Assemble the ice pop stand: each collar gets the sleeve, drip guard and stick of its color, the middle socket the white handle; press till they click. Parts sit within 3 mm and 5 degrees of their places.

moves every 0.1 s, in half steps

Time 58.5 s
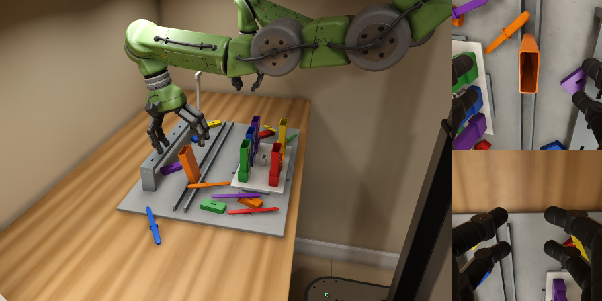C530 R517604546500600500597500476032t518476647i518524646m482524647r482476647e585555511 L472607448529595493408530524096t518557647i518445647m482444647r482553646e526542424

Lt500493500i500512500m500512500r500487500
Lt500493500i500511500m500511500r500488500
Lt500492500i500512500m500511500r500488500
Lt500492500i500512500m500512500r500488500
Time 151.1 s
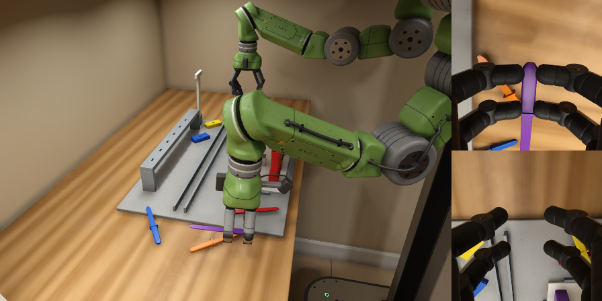C530 R517612546500600500597500476032t518476647i518524646m482524647r482476647e585563511 L503624387493600500488500401008t519514628i518490628m482489628r482514629e581586398

L454468573498552509500
L454476573498556509500
L454478573498560509500r500487492
L455478575496562509500
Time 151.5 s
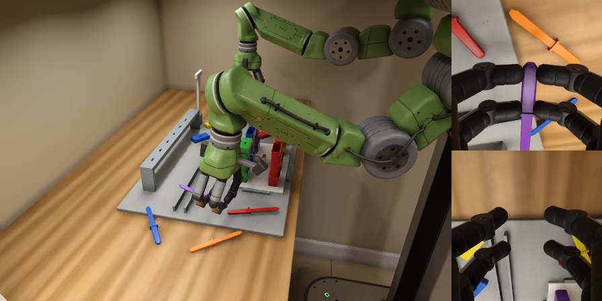C530 R517612546500600500597500476032t518476647i518524646m482524647r482476647e585563511 L493619404487599502448495415008t519514628i518490628m482489628r482514629e574584399

L457476575494564510500
L459474574492564510500
L463470573492564512500
L473464573494562518500
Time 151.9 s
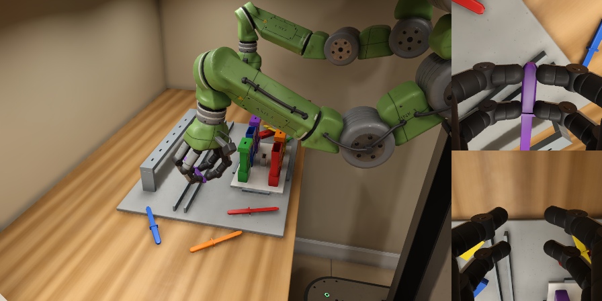C530 R517612546500600500597500476032t518476647i518524646m482524647r482476647e585563511 L484613421481598503415485450008t519514628i518490628m482489628r482514629e566581404

L486456570493554532500
L500450567490548547500
L515446562487544552500
L524442556480540551500
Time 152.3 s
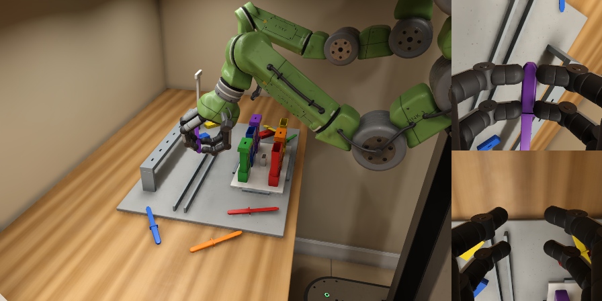C530 R517612546500600500597500476032t518476647i518524646m482524647r482476647e585563511 L483602435451587506413452485008t519514628i518490628m482489628r482514629e575584406

L529442551474538549500
L529444547467538546500
L528446545462536543500t500499500
L528448543460534541500r500486492
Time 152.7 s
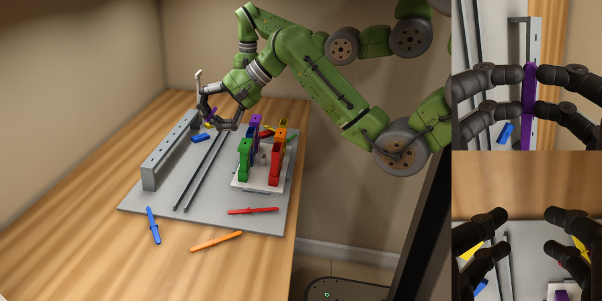C530 R517612546500600500597500476032t518476647i518524646m482524647r482476647e585563511 L489589446426567503435428524008t519514628i518490628m482489628r482514629e586586403

L528448543457534540500
L530448543453534539500
L530448543451532537500
L530452545450530535500
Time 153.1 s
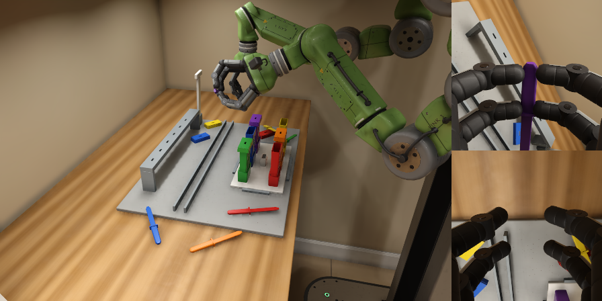C530 R517612546500600500597500476032t518476647i518524646m482524647r482476647e585563511 L494577456411545504467429563008t519514628i518490628m482489628r482514629e591586400

L533460548450530535500r500486491
L538468553450530535500
L545482558451530537500i500507495
L550498563451528537500
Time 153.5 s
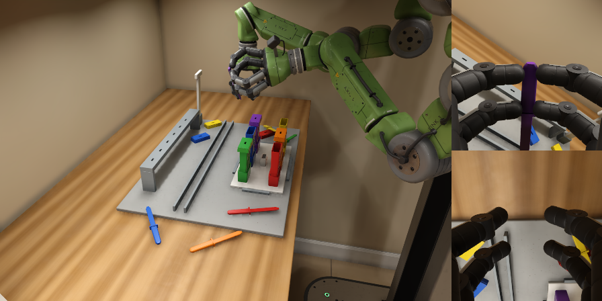C530 R517612546500600500597500476032t518476647i518524646m482524647r482476647e585563511 L503571469403522512501455589008t519514628i518490628m482489628r482514629e593587397

L552518562451526537500
L554532560453524539500
L553538556458518534500
L548536551465512526500
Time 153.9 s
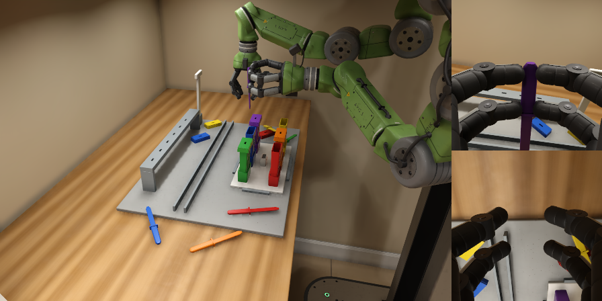C530 R517612546500600500597500476032t518476647i518524646m482524647r482476647e585563511 L514577482403502522522490597008t519514628i518490628m482489628r482514629e593588394

L537532539478508513500
L526526527
L516514515
L507504503500500500500
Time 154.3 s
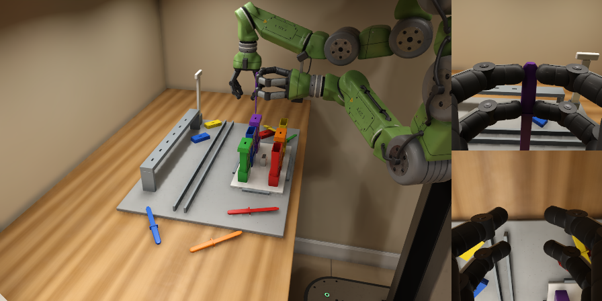C530 R517612546500600500597500476032t518476647i518524646m482524647r482476647e585563511 L519581488403500525525498597008t519514628i518490628m482489628r482514629e592589397

hold
hold
hold
hold
L500498498
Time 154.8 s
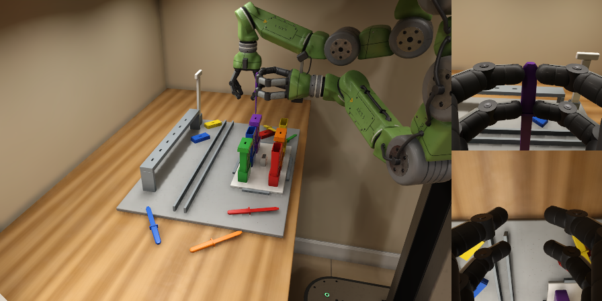C530 R517612546500600500597500476032t518476647i518524646m482524647r482476647e585563511 L519581488403500525525498597008t519514628i518490628m482489628r482514629e592589397

L499500496
Lt500499500
hold
hold
L503502497500498500500r500486490
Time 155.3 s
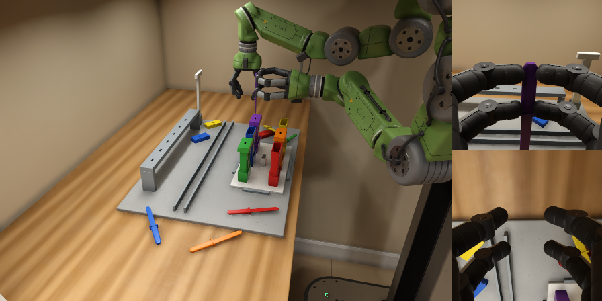C530 R517612546500600500597500476032t518476647i518524646m482524647r482476647e585563511 L519582488403500525525498597008t519514628i518490628m482489628r482514629e592589396

L506508499502498500500
L506512499502498500500
L504514499
L502514498
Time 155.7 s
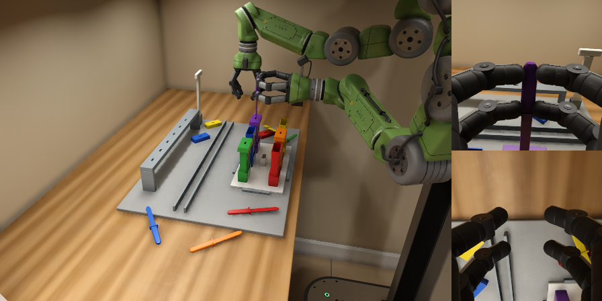C530 R517612546500600500597500476032t518476647i518524646m482524647r482476647e585563511 L519584488403500523523497597008t519514628i518490628m482489628r482514629e592589397

L502512498
L502508498
hold
Lt500499501
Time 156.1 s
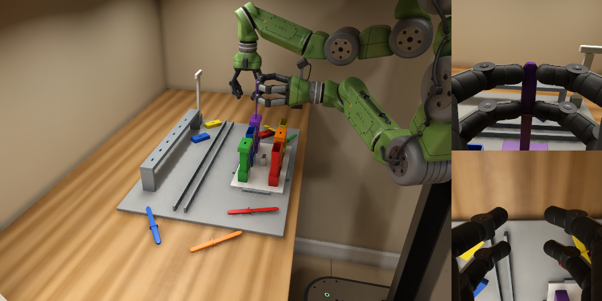C530 R517612546500600500597500476032t518476647i518524646m482524647r482476647e585563511 L519586488403500523523497597008t519514628i518490628m482489628r482514629e592590397

hold
L502502498t500497499i500509493m500511493r500483488
L502518498t500491493i500511493m500519488r500481489
L502538498i500508496m500520486r500481489
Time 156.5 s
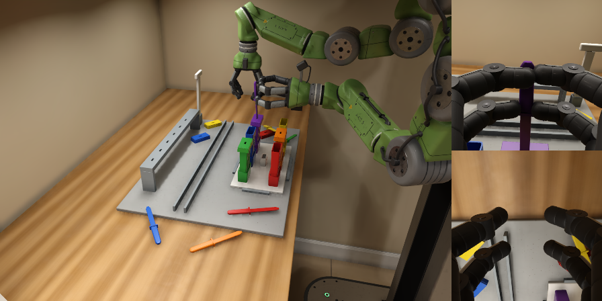C530 R517612546500600500597500476032t518476647i518524646m482524647r482476647e585563511 L519589488403500523523497597000t519511627i518498622m482487629r482512628e592590397

L502542498i500506498r500480488
L502522498t499494496
hold
hold
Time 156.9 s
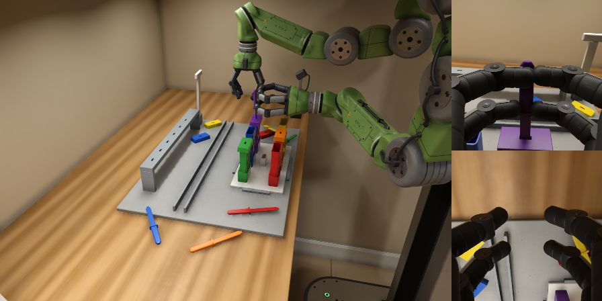C530 R517612546500600500597500476032t518476647i518524646m482524647r482476647e585563511 L519593488403500523523497597000t518511627i518498623m482487629r482512629e592590397

Lt500497497i500503499m500517489r500484490
Lt501501499i500498502m500511493r500489494
Lt501505502i500492505m500505497r500495498
Lt500507503i500488507m500500499r500500501
Lt500504502i500492504m500503498r500498499
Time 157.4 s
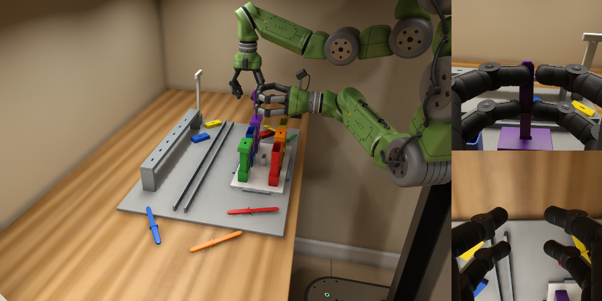C530 R517612546500600500597500476032t518476647i518524646m482524647r482476647e585563511 L519593487403500523523497597007t519515628i518492627m482487629r482512629e592590397

Lt500496497i500505496m500512493r500489493
Lt500488493i500516489m500519488r500481487
Li500516489m500520487r500480486
Lt500494497i500509495
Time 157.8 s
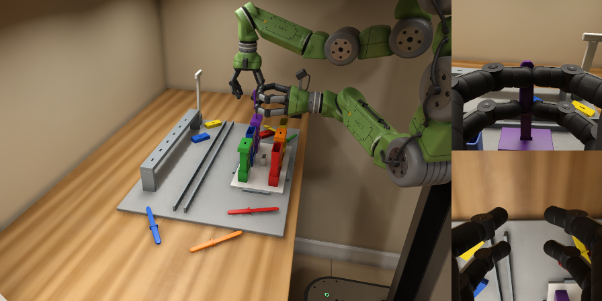C530 R517612546500600500597500476032t518476647i518524646m482524647r482476647e585563511 L519593487403500523523497597000t519510625i518497623m482488629r482513629e592590397

Lt500499500i500503499m500516490r500484490
Lt500502502i500498502m500510495r500489494
Lt500506503i500493504m500504498r500495497
Lt500508504i500489505m500500501r500500499
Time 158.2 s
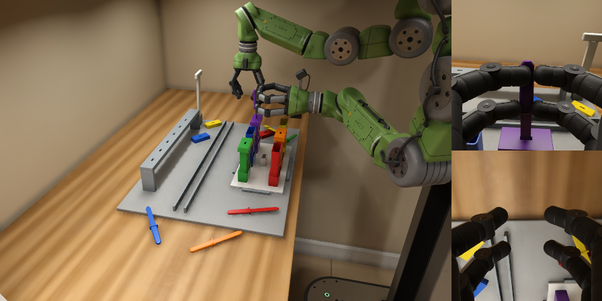C530 R517612546500600500597500476032t518476647i518524646m482524647r482476647e585563511 L519593487403500523523497597004t519514627i518494626m482488629r482512629e592590397

Lt500502501i500497501m500507496r500493496
Lt500493496i500509494m500515490r500485490
Lt500488493i500517489m500520486r500480487
Li500513492
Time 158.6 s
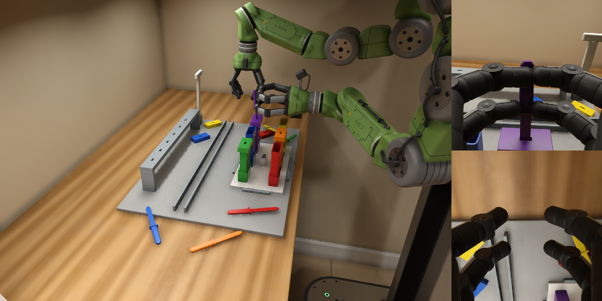C530 R517612546500600500597500476032t518476647i518524646m482524647r482476647e585563511 L519593487403500523523497597000t519510625i518497623m482487629r482512629e592590397

Lt500496499i500506497m500519488r500482488
Lt500500501i500501500m500514492r500487492
Lt500504503i500496503m500508496r500493497
Lt500508504i500490505m500501499r500499500
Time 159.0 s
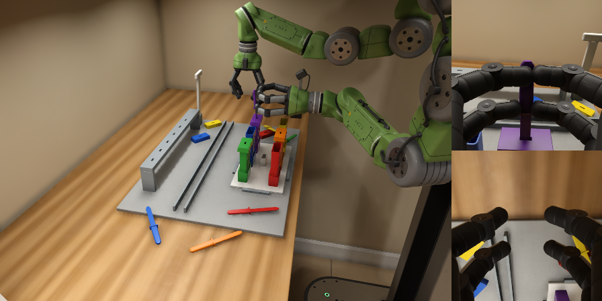C530 R517612546500600500597500476032t518476647i518524646m482524647r482476647e585563511 L519593487403500523523497597000t519512627i518496625m482488629r482512629e592590397

Lt500506503i500492504m500503499r500497499
Lt500498498i500503497m500511493r500489493
Lt500489493i500515489m500519487r500481487
Li500515489m500520486r500480486
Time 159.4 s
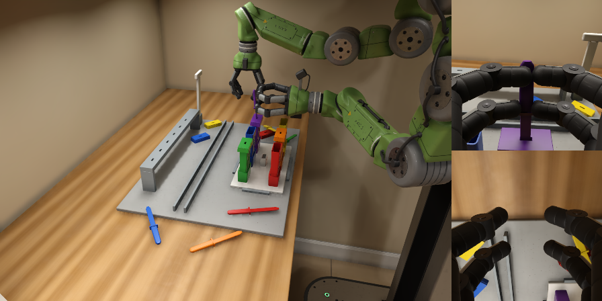C530 R517612546500600500597500476032t518476647i518524646m482524647r482476647e585563511 L519593487403500523523497597000t519510625i518497623m482488629r482512629e592590397

Lt500497498i500504497m500513491r500487491
Lt500505503i500491504m500501498r500499498
Lt500509505i500484507m500493501r500507501
Lt500509505i500484507m500492502r500508502
Lm500492502r500508502
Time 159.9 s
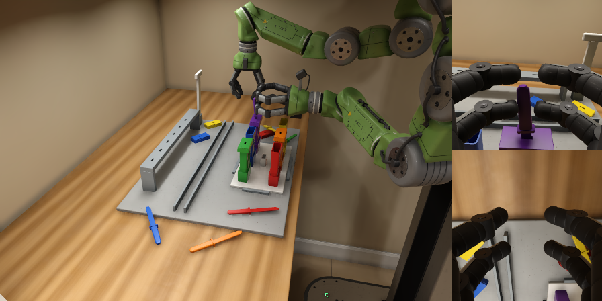C530 R517612546500600500597500476032t518476647i518524646m482524647r482476647e585563511 L519593487403500523523497597017t519518629i518485629m482483630r482517630e592590397

Lm500496501r500504501
Lm500499500r500501500
hold
hold
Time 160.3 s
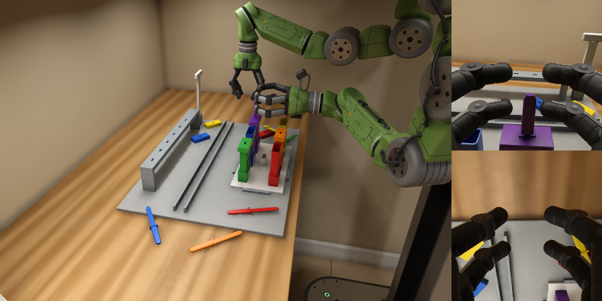C530 R517612546500600500597500476032t518476647i518524646m482524647r482476647e585563511 L519593487403500523523497597023t519520630i518481630m482480631r482520631e592590397

hold
hold
hold
hold
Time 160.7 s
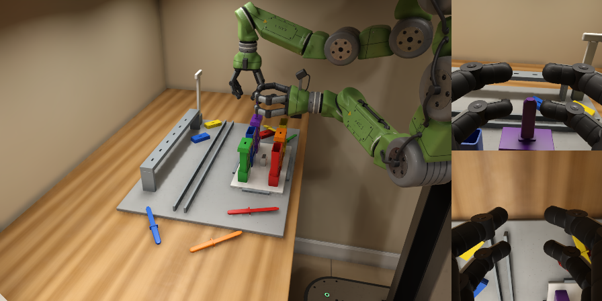C530 R517612546500600500597500476032t518476647i518524646m482524647r482476647e585563511 L519593487403500523523497597023t519520630i518480630m482480631r482520631e592590397

hold
hold
hold
hold
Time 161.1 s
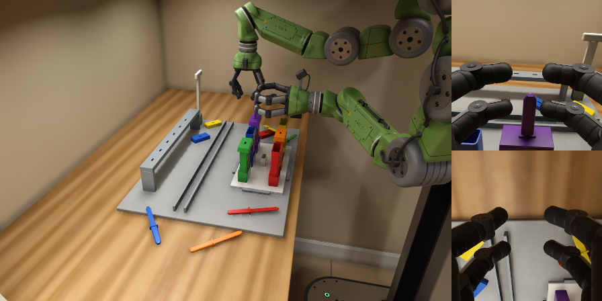C530 R517612546500600500597500476032t518476647i518524646m482524647r482476647e585563511 L519593487403500523523497597023t519520630i518480630m482480631r482520631e592590397

hold
hold
hold
L498510500
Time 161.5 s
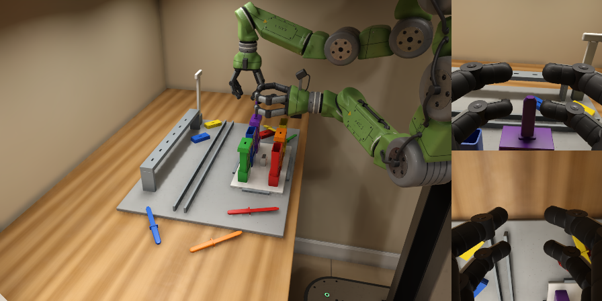C530 R517612546500600500597500476032t518476647i518524646m482524647r482476647e585563511 L519593487403500523523497597023t519520630i518480630m482480631r482520631e592590397

L497524503498502502500
L497528503497502503500
L497528503496502501500
L498522500
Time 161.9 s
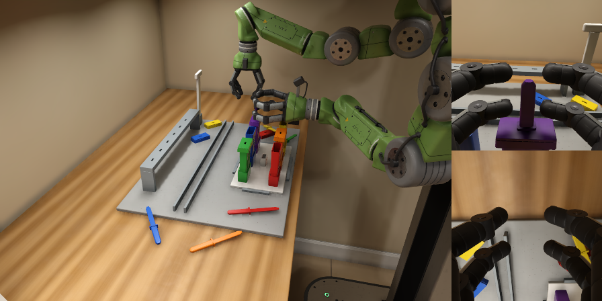C530 R517612546500600500597500476032t518476647i518524646m482524647r482476647e585563511 L518599489403500524524499597023t519520630i518480630m482480631r482520631e592591398

L500518498
L502508498
hold
hold
L502500500t500495500i500505500m500505500r500495500
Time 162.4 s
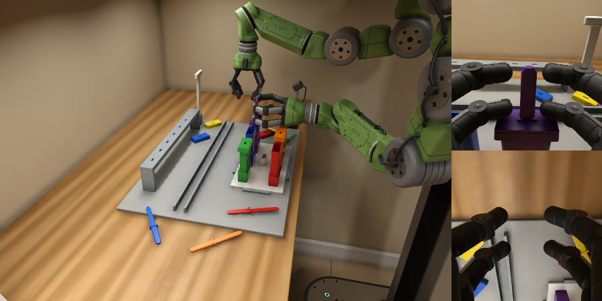C530 R517612546500600500597500476032t518476647i518524646m482524647r482476647e585563511 L518601489403500525525499597023t519520630i518480630m482480631r482520631e592591398

hold
Lt500495500i500505500m500505500r500495500
L502498498i500505500m500505500r500495500
Lt500498500i500505500m500505500r500495500
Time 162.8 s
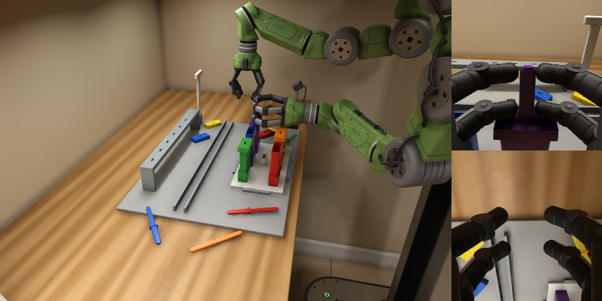C530 R517612546500600500597500476032t518476647i518524646m482524647r482476647e585563511 L518601489403500525525499597012t519514630i518486630m482485631r482515631e592591398

Lt500498500i500505500m500505500r500495500
Lt500501499i500501499m500501499r500499499
Lt500495496i500509494m500510494r500490494
Lt499489493i500517489m500518488r500482488
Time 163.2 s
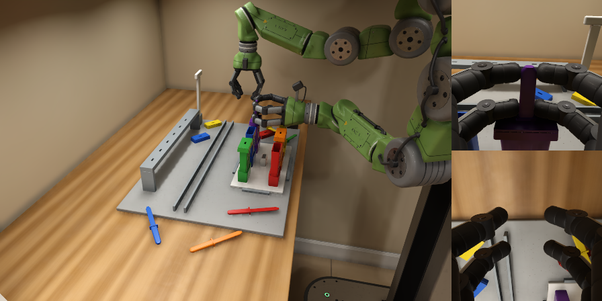C530 R517612546500600500597500476032t518476647i518524646m482524647r482476647e585563511 L518601489403500525525499597009t519514630i518489630m482487631r482513631e592591398

Lt499486491i500521485m500523484r500477484
Lt500487492i500520487
Lm500521486
Lr500479486
hold
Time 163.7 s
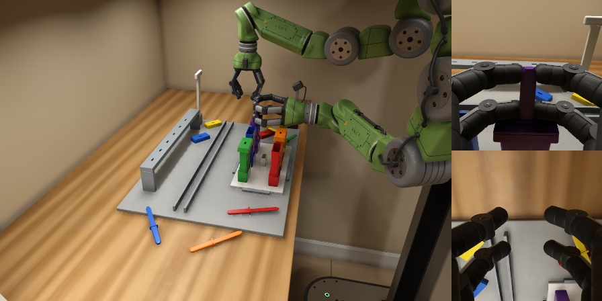C530 R517612546500600500597500476032t518476647i518524646m482524647r482476647e585563511 L518601489403500525525499597006t519512629i518490629m482489629r482512629e592591398

hold
L502504498
L502508498
L502510498
L502514498
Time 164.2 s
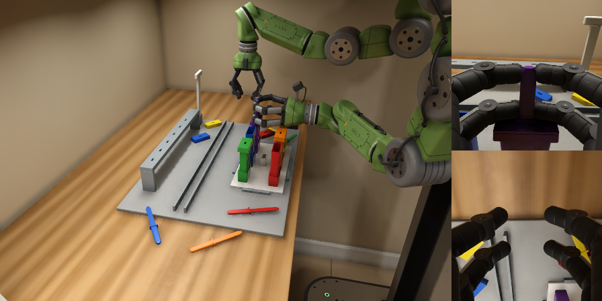C530 R517612546500600500597500476032t518476647i518524646m482524647r482476647e585563511 L518602489403500525525499597006t519512629i518490629m482489629r482512629e592591398

L502516498
hold
hold
L501520496
L501522496
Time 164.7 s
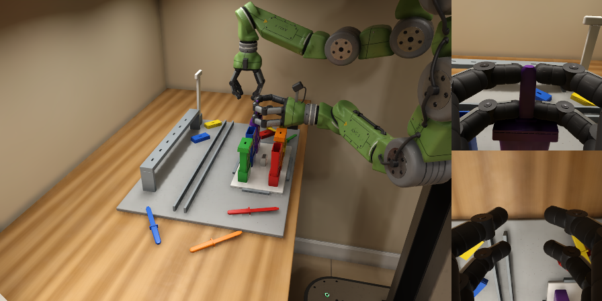C530 R517612546500600500597500476032t518476647i518524646m482524647r482476647e584563511 L518602489403500525525499597006t519512629i518490629m482488629r482512629e592591398

L501526496
L501528496
hold
hold
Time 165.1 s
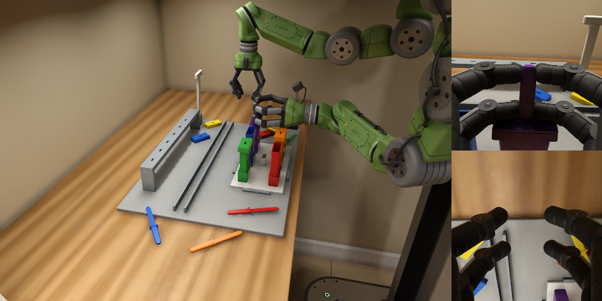C530 R518612546500600500597500476032t518476647i518524646m482524647r482476647e584563511 L518602489403500525525498597006t519512629i518490629m482488629r482512629e592591399

L501516496
L501506496
L502504498
hold
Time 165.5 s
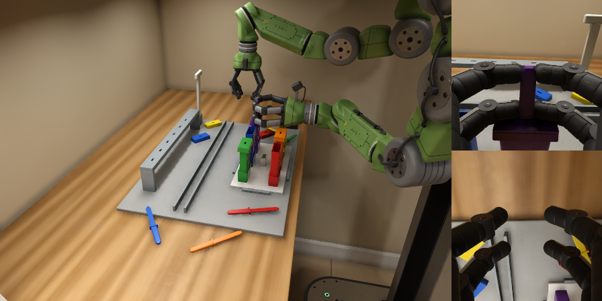C530 R517612546500600500597500476032t518476647i518524646m482524647r482476647e584563511 L518602489403501525525499597006t519512629i518490629m482489629r482512629e592591398

L503504495
hold
hold
hold
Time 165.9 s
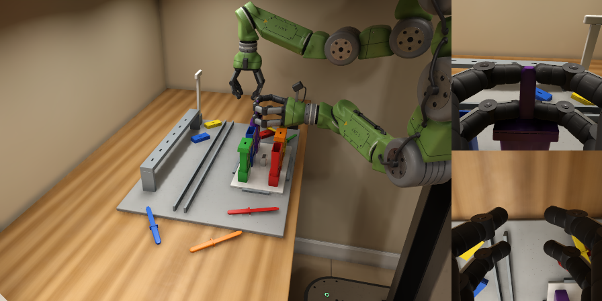C530 R517612546500600500597500476032t518476647i518524646m482524647r482476647e585563511 L518602489403500525525499597006t519512629i518490629m482489629r482512629e592591398

L502500498500500500500
hold
L502500498
hold
L502498498
hold
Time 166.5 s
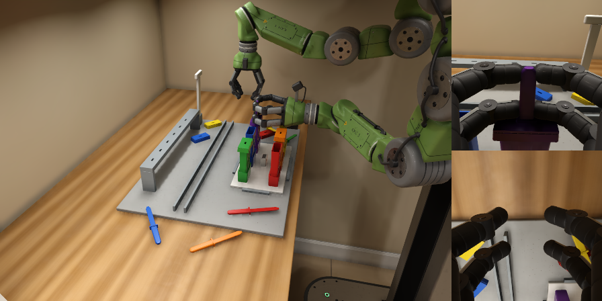C530 R517612546500600500597500476032t518476647i518524646m482524647r482476647e585563511 L518602489403500525525499597006t519512629i518490629m482489629r482512629e592591398

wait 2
Lt500489493i500518488m500519488r500480488
L503500497t500495497i500509495m500510495r500490495
L503504497t500501500i500501500m500501500r500499500
Li500499500m500499500r500501500
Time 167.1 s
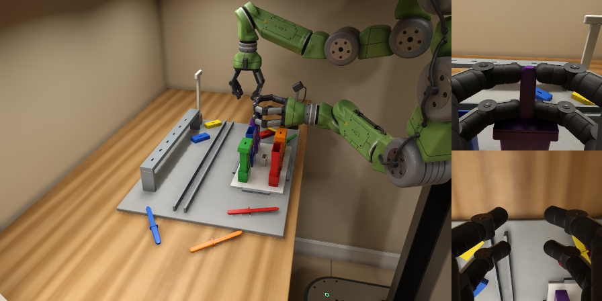C530 R517612546500600500597500476032t518476647i518524646m482524647r482476647e585563511 L518602489403500525525499597009t519514629i518489630m482488630r482513630e592591398

Lt500501500i500499500
Lt500502499i500499499m500499499r500501499
Lt500504499i500497499m500497499r500503499
Lt499506501i500492500m500493500r500506500
Lt499504502m500493501r500506501
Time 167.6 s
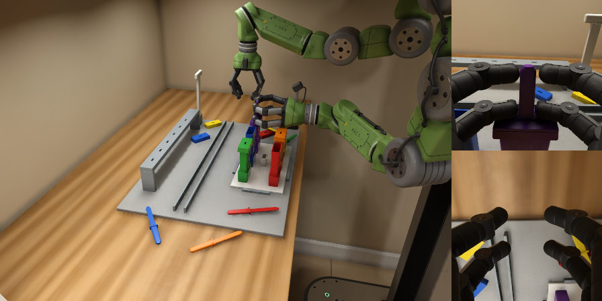C530 R517612546500600500597500476032t518476647i518524646m482524647r482476647e584563511 L518602489403501525525499597017t519518629i518485629m482484630r482517629e592591398

Li500495501m500496501r500504501
Lr500501501
L510494481497500497500
L520484459495500487500
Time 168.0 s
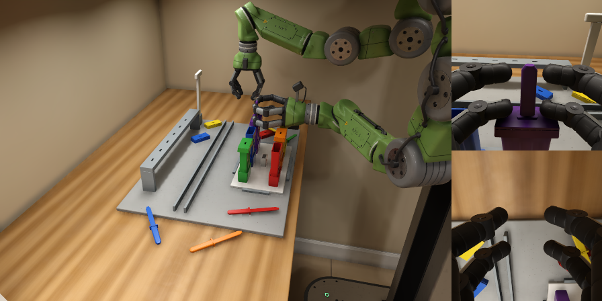C530 R517612546500600500597500476032t518476647i518524646m482524647r482476647e585563511 L519602487403503525525500597024t518520631i518480630m482480630r482520631e592591396

L503482428490500463500
L473490402485498440500
L450500384482496424500
L439510376478496415500t500482494
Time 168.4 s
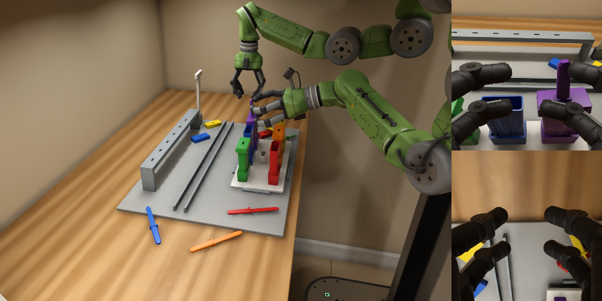C530 R518612547500600499597500476032t518476647i518524646m482524647r482476647e585563511 L516597472412541524526499597052t519549637i518480630m482480630r482520631e597585385

L433526371474496407500t499465491
L435500395479498410500t500490496
L447498415478500419500t500500501
L457494432482500428500t500504502
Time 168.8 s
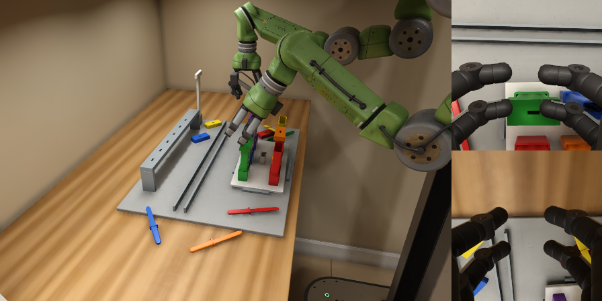C530 R517612545500600500597500476032t518476647i518524646m482524647r482476647e584563511 L504603447455589511525500597021t518517629i518480630m482480630r482520631e590578400

L464494436484500434500
L459496423486498444500
L451500404488498455500
L446502391493500475500
